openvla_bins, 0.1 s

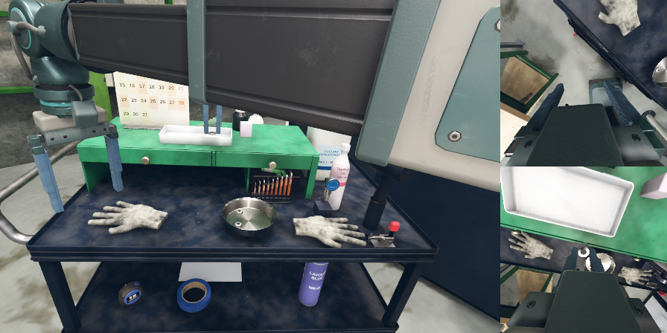R -110 -108 767, -7 90 44, 98 -3 22, 23. L -264 43 434, -7 90 44, 66 -29 70, 80. Camera 1346, 7 -89 -44

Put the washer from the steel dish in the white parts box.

117 121 141 128 134 131 53 128 128 128 128 128 128 255
